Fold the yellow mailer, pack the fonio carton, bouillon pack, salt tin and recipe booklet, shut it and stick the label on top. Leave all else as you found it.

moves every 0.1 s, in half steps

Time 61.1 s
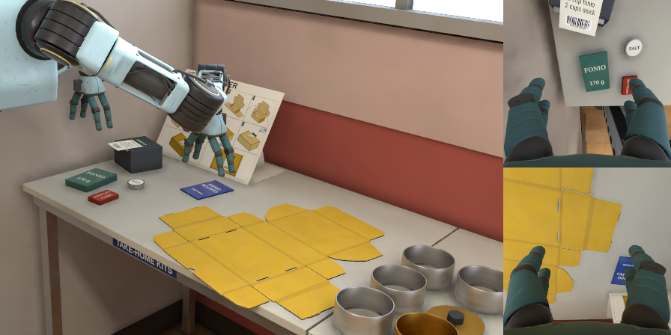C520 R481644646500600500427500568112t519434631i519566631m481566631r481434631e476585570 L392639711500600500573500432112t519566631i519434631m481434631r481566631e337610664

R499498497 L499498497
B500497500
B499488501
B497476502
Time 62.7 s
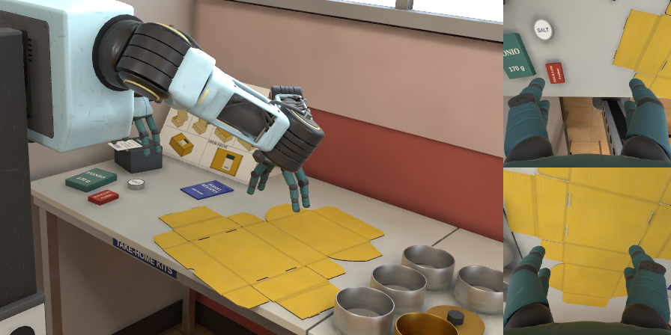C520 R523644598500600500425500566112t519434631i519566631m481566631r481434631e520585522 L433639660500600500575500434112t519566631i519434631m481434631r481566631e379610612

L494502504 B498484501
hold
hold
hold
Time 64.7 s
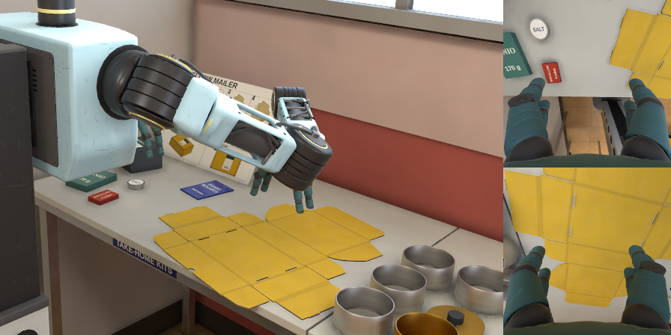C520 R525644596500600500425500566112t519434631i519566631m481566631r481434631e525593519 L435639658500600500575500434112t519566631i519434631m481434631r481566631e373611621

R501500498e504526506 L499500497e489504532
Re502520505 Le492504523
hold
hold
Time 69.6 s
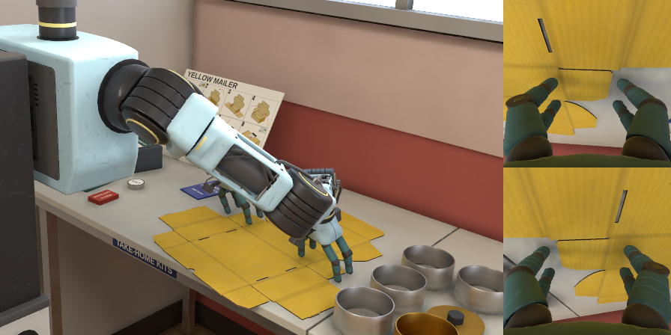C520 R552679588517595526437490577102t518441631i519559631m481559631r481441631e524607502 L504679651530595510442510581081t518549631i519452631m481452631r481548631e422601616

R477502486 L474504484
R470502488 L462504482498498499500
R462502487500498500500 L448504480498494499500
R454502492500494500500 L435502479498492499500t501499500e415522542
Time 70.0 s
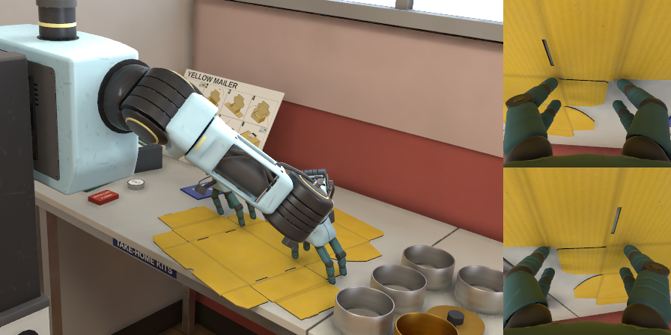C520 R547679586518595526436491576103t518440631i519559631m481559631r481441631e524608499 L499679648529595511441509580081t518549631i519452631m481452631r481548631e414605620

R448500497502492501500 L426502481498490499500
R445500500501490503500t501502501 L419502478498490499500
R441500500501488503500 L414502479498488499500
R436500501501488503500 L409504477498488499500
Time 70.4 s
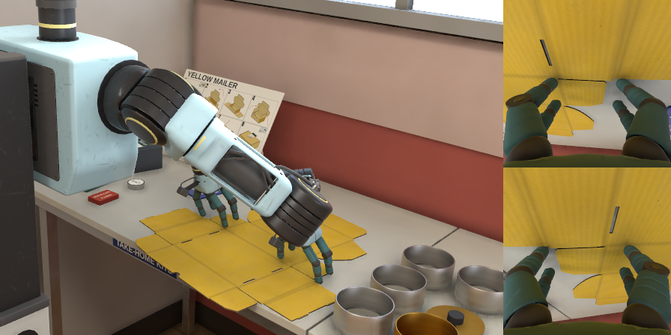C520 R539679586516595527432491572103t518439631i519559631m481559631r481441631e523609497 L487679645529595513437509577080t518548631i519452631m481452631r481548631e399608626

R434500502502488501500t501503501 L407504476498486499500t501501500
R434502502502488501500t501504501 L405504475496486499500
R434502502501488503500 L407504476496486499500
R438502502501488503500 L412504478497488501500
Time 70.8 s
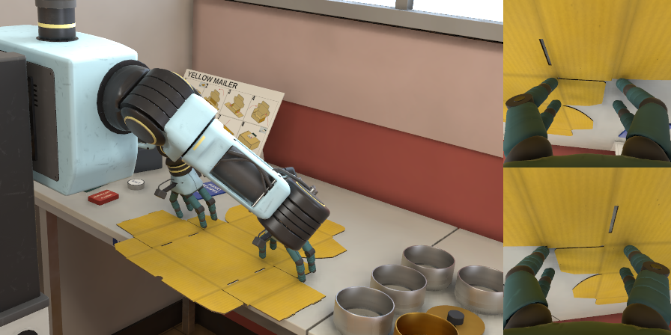C520 R530679586515595528428491568103t518440631i519559631m481559631r481441631e523610496 L474679642529595515432510573080t519548631i519452631m481452631r481548631e384609629

R442502501501488503500t501504501 L421504479497490501500
R449502501501490503500 L430504482497490501500t501502500
R458502500501492503500 L440504483498492499500
R468502500 L460504488498494499500
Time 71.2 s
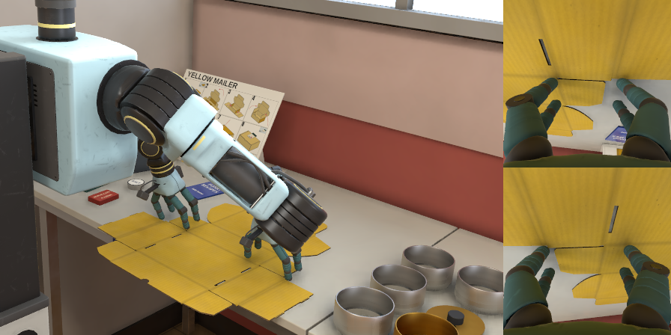C520 R521679586512595529423491563102t519440631i519559631m481559631r481441631e522611496 L462679639527595516428509569080t519548631i519452631m481452631r481548631e374608630

L477504494t500502500
hold
R496502501502500501500 L494504498
Rt501504502
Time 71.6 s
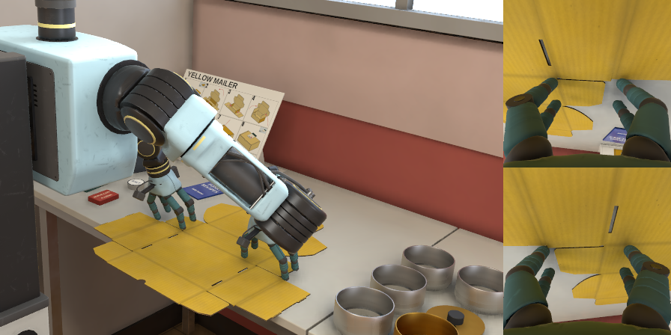C520 R520679586512595529423491563102t519440631i519559631m481559631r481441631e521611496 L461679639527595516427509568080t518548631i519452631m481452631r481548631e372608630

hold
hold
R493480491499502502500 L507480509491502497500
R483462481499502504500t500505501 L517460517481504493500
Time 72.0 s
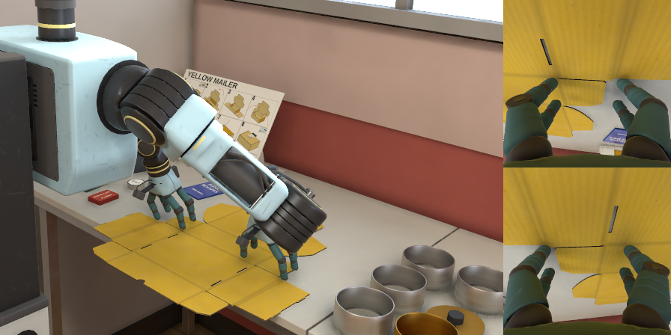C520 R520678586512595528423491563100t519443632i519559631m481559631r481441631e521611496 L461678639527595514428511568081t519549631i519452631m481452631r481548631e372607630

R460460469494504504500t500503500 L527444531473506486500
R433476462490502505500t499498499 L529446533469508479500t500499500
R411494458487502506500e494504498 L527452537468508472500
R403502457485500507500t500497499 L525462538467506467500
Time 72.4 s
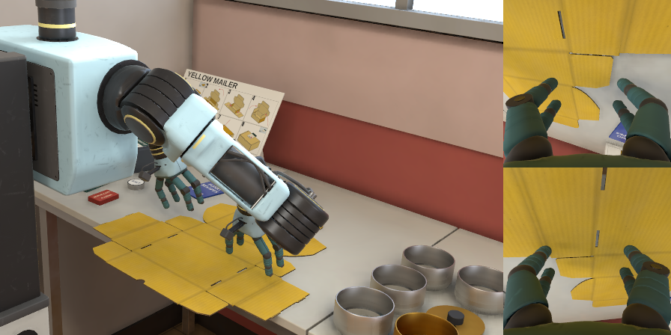C520 R509674580510597523424492565100t519442632i519559631m481559631r481441631e522611493 L466670644538592496433530567081t519549631i519452631m481452631r481548631e371604632

R401506457485500507500t500498499 L522466540468504465500
R399508456483500507500 L522470540470504466500
R398508458483502507500 L522472540470502466500
R398506458482502509500 L522472540470504466500
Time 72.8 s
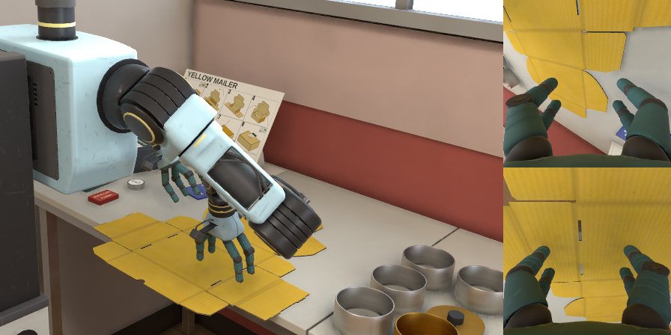C520 R495675574507599516425495565102t519441631i519559631m481559631r481441631e519613494 L469666650552583482441551562081t519549631i519452631m481452631r481548631e371604632

R400506459484502509500 L522472540470504464500
R401508457484500509500 L522474540470504464500
R401508457485500507500 L523478538470502464500
R403510457483500507500 L524490536471502467500
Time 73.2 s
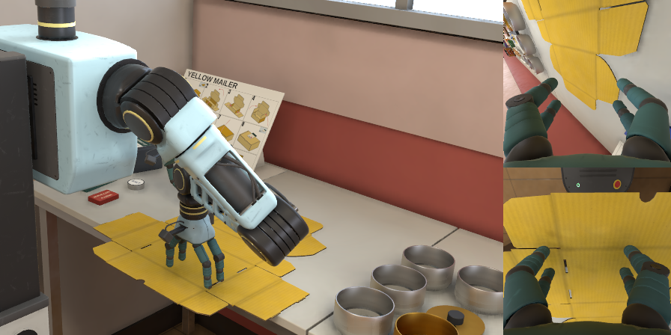C520 R477677566502600506425498566102t519441631i519559631m481559631r481441631e515618497 L474661657568565466456574551081t519549631i519452631m481452631r481548631e376607630

R421520464 L521520531476502472500
R442530473490500505500 L516548520482502479500
R467532484 L509548510488502485500
R484526490 L504532501
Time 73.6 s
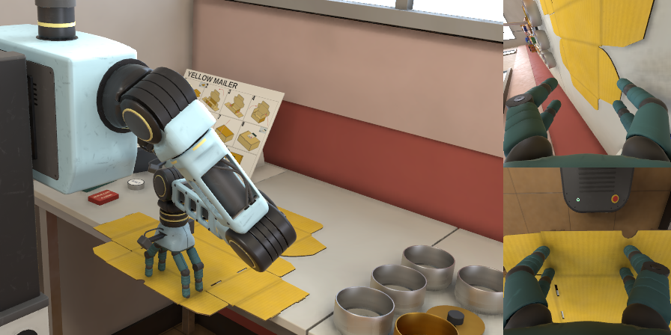C520 R468681562500600500425500567102t519441631i519559631m481559631r481441631e510622498 L477666661574552458466584543081t519549631i519452631m481452631r481548631e390609628

R493522495 L501512498
R497518497
R499518497
R501516498 L502500494
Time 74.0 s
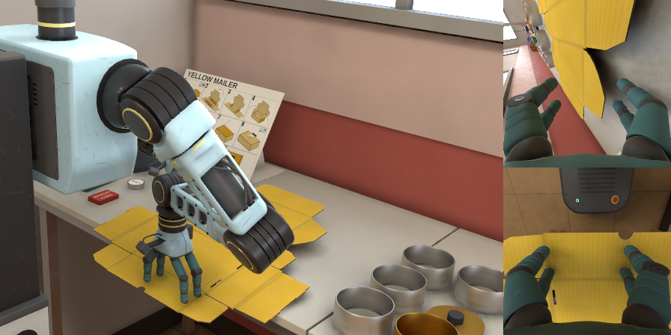C520 R467684562500600500425500567102t519441631i519559631m481559631r481441631e509623498 L477667660575551458467584543081t519549631i519452631m481452631r481548631e393609627

R501512498 L519498481
L538498463
L554498449
L555498445e505512491
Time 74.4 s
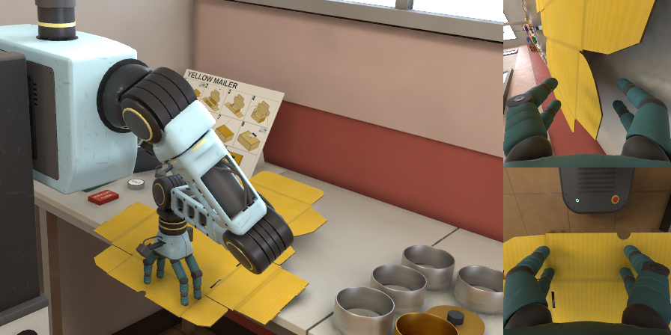C520 R467685562500600500425500567102t519441631i519559631m481559631r481441631e509623498 L483667655575552458466584543081t519549631i519452631m481452631r481548631e393610626

R501490498 L542498458e504506495
R501478498r500501500 Le503502499
R500468500
R503464503
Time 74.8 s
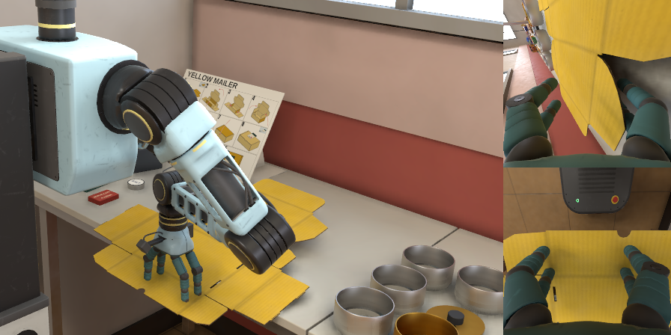C520 R468682562500600500425500566102t519441631i519559631m481559631r481441631e510623498 L487667651575552458466584543081t519549631i519452631m481452631r481549631e394611626

R518468521
R538474543r500499500
R556484564 Lr500500499
R568490577
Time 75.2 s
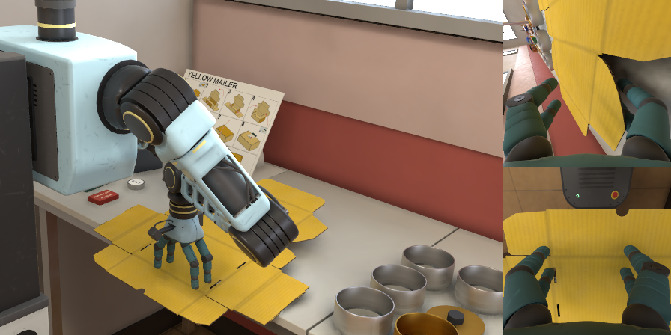C520 R472678567500600500425500567102t519441631i519559631m481559631r481441631e511621502 L487667651575552458466584543081t519549631i519452631m481452631r481549631e394611626

R573494581
R572498580
R561506568
R547514553
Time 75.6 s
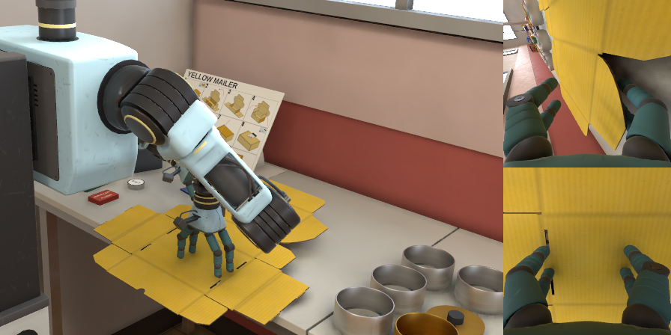C520 R485678581499600499425500566102t519441631i519559631m481559631r481440631e512619509 L487668651575552458466584543081t519549631i519452631m481452631r481549630e394611626

R529520531
R516524514 Lr500500501
R505526504
R503526499r500501500
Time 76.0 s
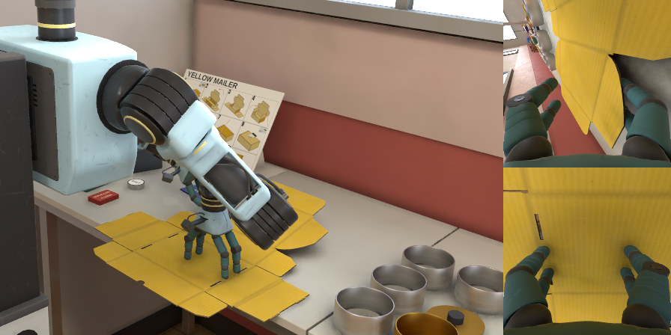C520 R488681585500600500425500566102t519441631i519559631m481560631r481440631e512619512 L487667651575551458466584543081t519549631i519452631m481452631r481550631e394611625

R501522498
Rm500499500 Lr500498500
Rr500502501
Rt500501501r500503501
Ri500501500 Lr500498500
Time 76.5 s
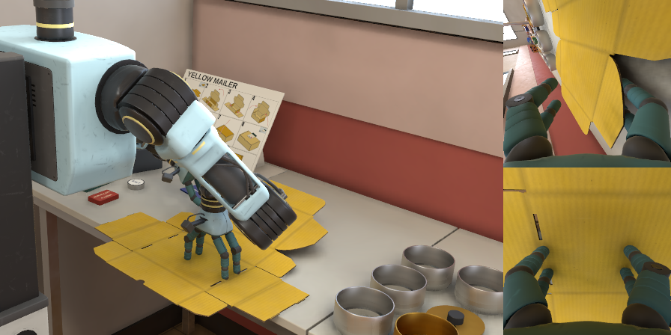C520 R487681585499600500425500566102t519440631i519558631m481559631r481439631e511619512 L487667651575551458467584543081t519549631i519452631m481452631r481549631e394611625

hold
Rt500502501r500504501 L498488495503504497500
L490472486508512488500t499499500
Rm500499501r500504501 L481456476514520479500
Ri500502500r500504501 L472450471517526474500
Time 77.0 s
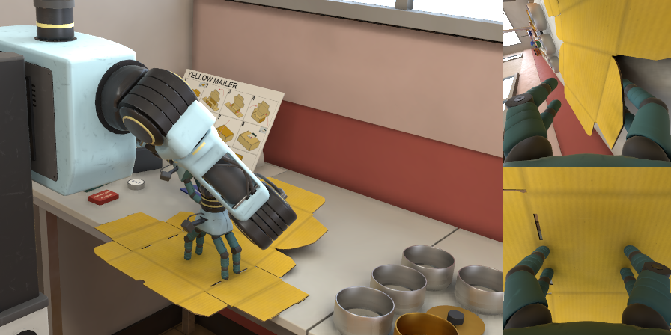C520 R487681585500600500425500566102t519440631i519559631m481559631r481440631e511619513 L486664649575549456473584548082t518550631i519452631m481452631r481549631e390612626

Rt499502501r500505501 L467450467518528472500
L466452465519528471500t500497501
L464456462518526472500t501496501r500501500
Rr500504502 L465458460519526475500
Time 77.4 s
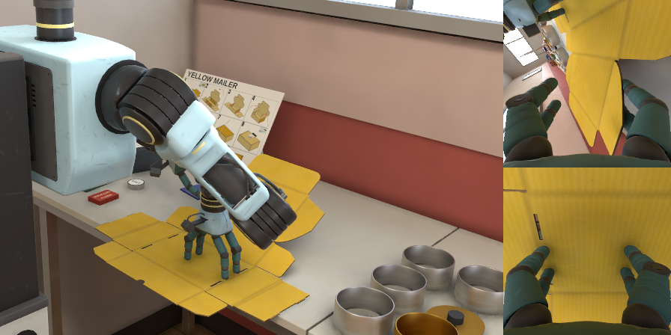C520 R487681585500600500425500566102t519440631i519559631m481560631r481441631e511619513 L481657645575543451492581558083t518551631i519452631m481452631r481548631e381613626

Rm500498501 L464462458522524480500i500503500m500503500r500495500
Rt499503501 L463466455523524483500t500492500i500509500m500509500r500489500
R501518496506500496500 L461470455523524483500t500490500i500513500m500513500r500485500
R501516496515500486500i500502500 L459474454523524483500t500492500i500509500m500509500r500491500
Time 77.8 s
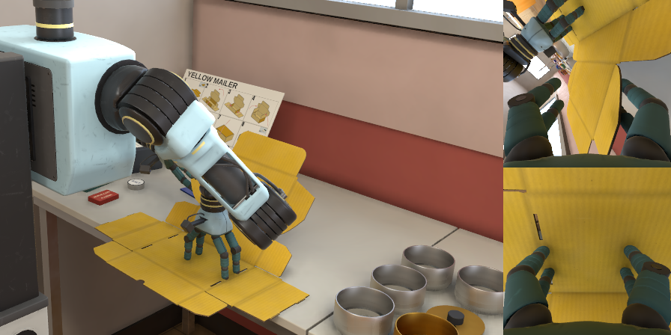C520 R487681585500600500425500566102t519440631i519559631m481559631r481441631e512619512 L475651638573541446509573568077t518550631i519456632m481456632r481543631e372613625

R501514496524500479500 L460478452523524483500t500491501i500506500m500506500r500494500
R501514496531500471500 L458482451523524483500t500494501i500501500m500501500r500499500e449490495
R501512496537500468500m500500499r500500499 L456486451523524483500t500495500i500498500m500498500r500501500e449488495
R501512496538500464500r500498499 L456492451523524483500t501500500i500491500m500491500r500510500
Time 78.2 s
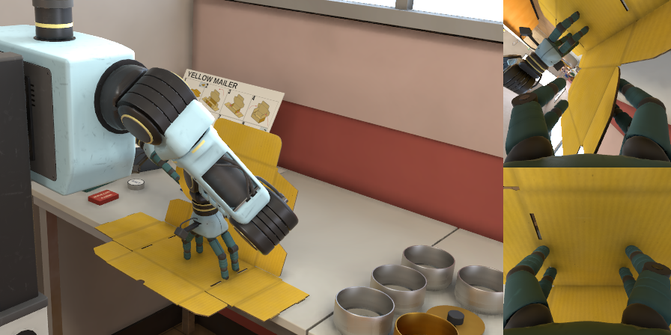C520 R487680585513598514425500567105t519440631i519561631m481558632r481444632e512619508 L467647630570542442527560576066t518546631i519463632m481463632r481536631e363612624

R501512496540500465500i500499501r500497499 L456496451524520485500t500504500i500488500m500488500r500513500
R501512496540500465500t499504501m500501500 L456502449529516491500
R499512496540500465500i500497502 L456506449531512496500t500501500
R499512496540498465500t500505501i500495502 L458510449532510499500r500502500
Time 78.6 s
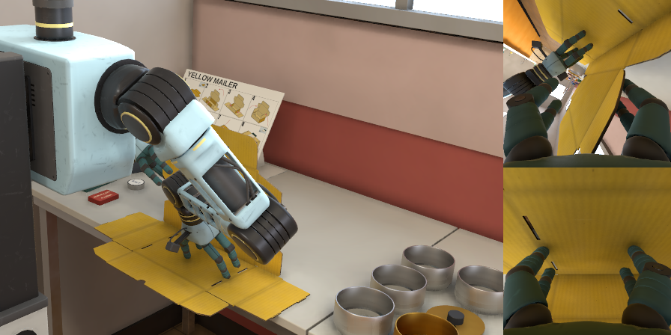C520 R487679584531589533426500567108t518440631i519564630m481559631r481442631e511621502 L459647622567547443538545581083t518552631i519452632m481452632r481548631e354610622

R499512496540498465500i500494502 L458514451532508499500t501497500
R499512496540498465500i500492502e486512480 L458520451532510499500
R498512495537500466500i500491503 L455526453531512496500t500496501
R498512495537500466500t502505502i500490503 L455532453532512494500t500495501
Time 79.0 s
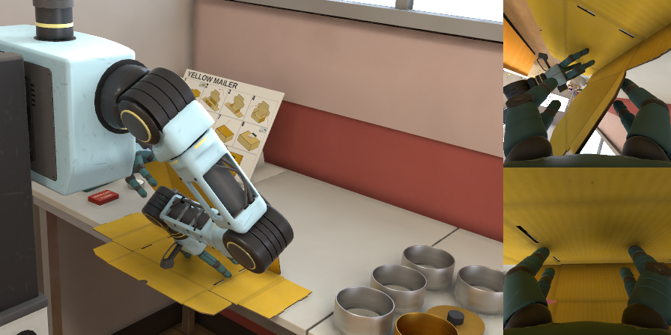C520 R487679584545573551426500567108t517440631i519565630m481559631r481441631e509623498 L452650614565556449542529586084t519551631i519451632m481451632r481548631e345605621

R498512495531500471500i500489503 L456536455534514495500
R499512496522500478500t502506502i500488503 L458542458534514495500
Ri500487503 L465536467527514495500t500496500
Rt503507502i500487503 L478524478518508498500t500496500
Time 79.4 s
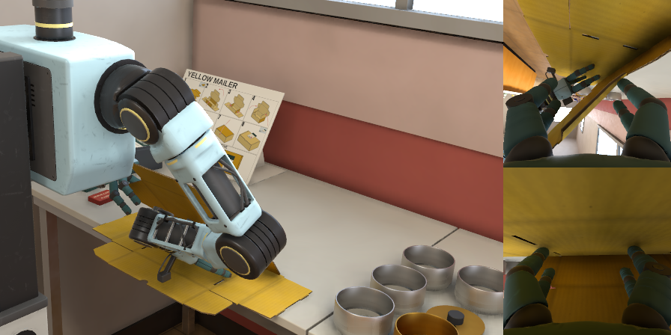C520 R487678584554559560426499567108t517439631i519563630m481559631r481441631e507625497 L446656608564562455549513586082t519549631i519451632m481451632r481548631e339600619

R506512500498500499500i500486503 L501502498500500500500
R506512500492500506500i500485504 L526476522482492504500
R508514503482500515500t503508502i500484504 L547460542466486507500
R509516503469500527500 L560452553456484510500e553534518
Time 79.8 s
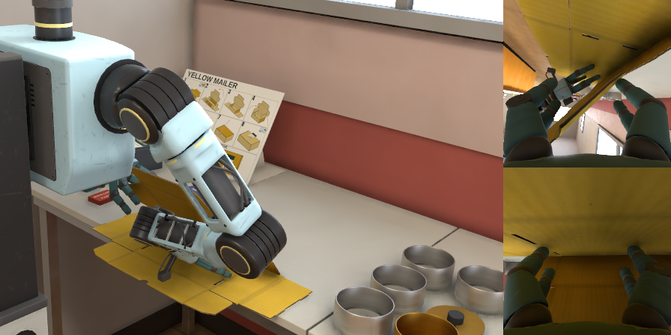C520 R487678584553561559425500567108t518439631i519563630m481559631r481441631e507624497 L447655609564561454548516587079t519547631i519451632m481451632r481548631e340601620

R511518504458500536500i500483504 L564456558452484509500
R509520503451500542500i500482504 L564464560454486505500t500501500
R508522501451500544500t503509502 L564474565454486503500
R504524499451500544500i500481504 L562482564456488504500
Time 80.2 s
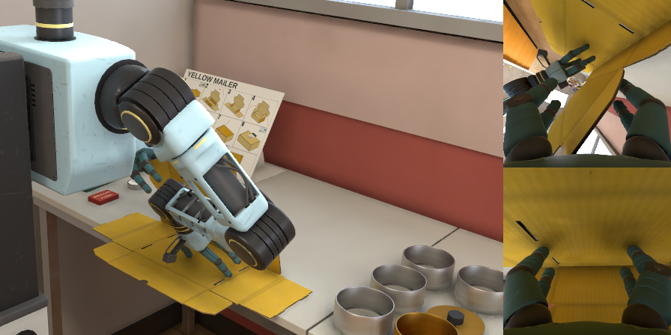C520 R488679585537583541425500566107t518440631i519563630m481559631r481441631e511622501 L457648619566550444540540583080t519547631i519451632m481451632r481548631e350608622

R503526497451500544500t504509502i500480504 L562490564459484509500
R500528494451502544500i500479504 L564498560463478515500t500501500
R499528491453502543500i500479504 L564506560466472520500
R499528491454502541500t504510502i500479504 L562516558467468522500
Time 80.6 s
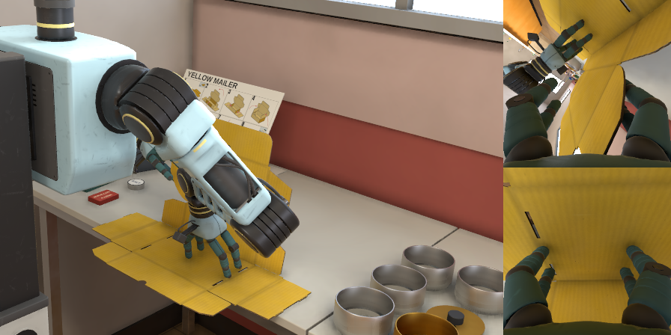C520 R488680586515598516425500566106t519440631i519562630m481559631r481441631e512620508 L467647630569541441528560575081t519548631i519451632m481451632r481548631e364613624

R498526493465502532500i500478504 L560524559468468525500
R498524493478502520500 L558534558468468525500
L555540555470468525500e573496509
Rt501510502i500479503 L552546552471466528500
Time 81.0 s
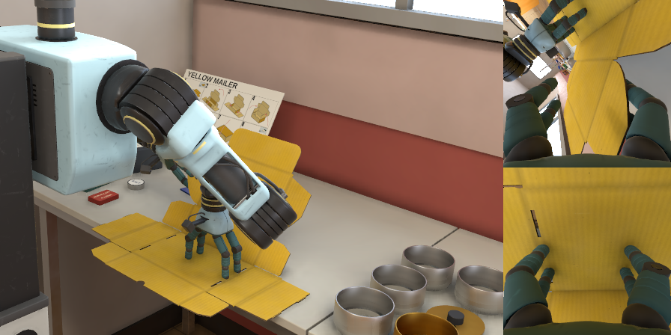C520 R488681586500600500425500566102t521441631i519559631m481559631r481441631e511619513 L476652639573540445508576565081t519548631i519451632m481451632r481548631e376614625

Ri500480503 L542542542478470526500
L527528526487480519500
Rt500510502i500481503
hold
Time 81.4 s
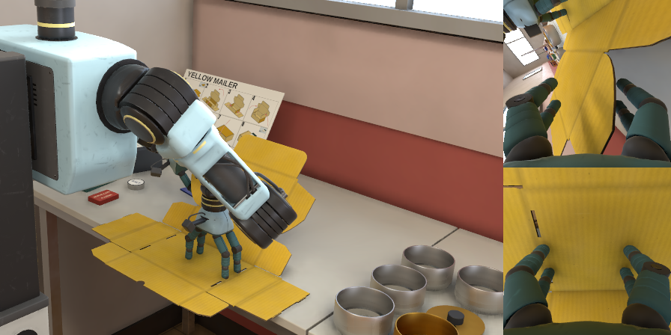C520 R488681586500600500425500566101t521441631i519558631m481559631r481441631e511619513 L482657645575543450491582557081t519548631i519451632m481451632r481548631e383613626

hold
Rt499509502
Ri500482503
hold
Rt498509503 L503502499
hold
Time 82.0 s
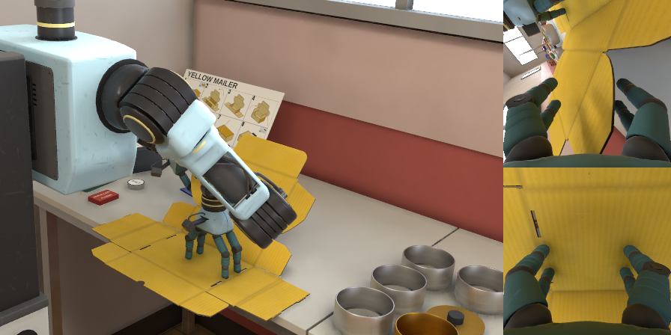C520 R488681586500600500425500566101t521441631i519558631m481559631r481441631e511619513 L482657645575543451490582557081t519548631i519451632m481451632r481548631e383613626

hold
Rt498509502i500483503 L503500499
hold
R499520491500498500500t498510502
hold
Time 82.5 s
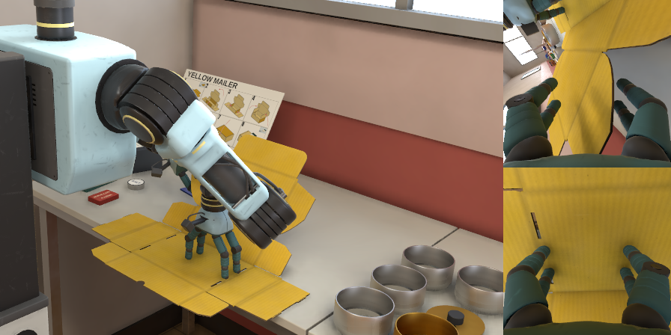C520 R488681585500600500426500567100t519441631i519558631m481559631r481441631e511619513 L482658645575543451490582557081t519548631i519451632m481451632r481548631e384613626

Ri500484504r500501500 L499502497497500501500
Rt499509502 L487514495492496512500
Ri500485503 L473530493481494523500
L460544492475492534500
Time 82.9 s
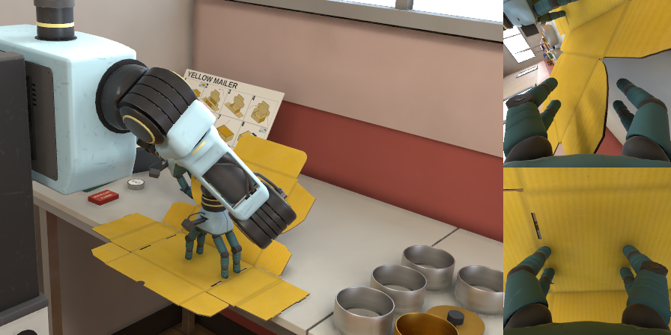C520 R488681585499600500426500567099t518442631i519557632m481559631r481441631e511619513 L479660645573546449483584552081t519548631i519451632m481451632r481548631e383613626

Rt499507502i500486503 L455550490472492537500
L451548487474492538500
Rt500507501i500487502 L448540484475492536500
L447524477484494528500
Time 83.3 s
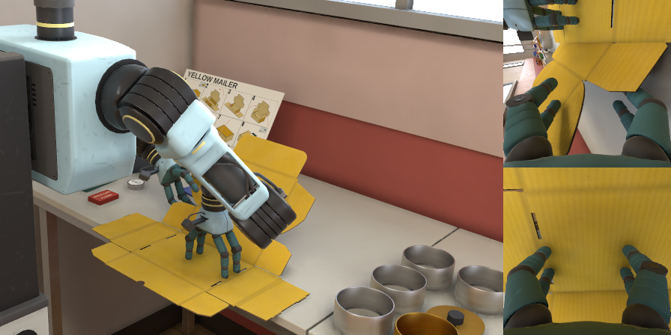C520 R488681585499600500426500567099t518442631i519557632m481559631r481441631e511619513 L471668643566552446464585538081t519548631i519451632m481451632r481548631e381613626

Rt500506501i500488502 L446504466493496519500
L449488457502500513500
Ri500488502 L456482449505500510500e418484503
Rt500505502 L467478442506502508500
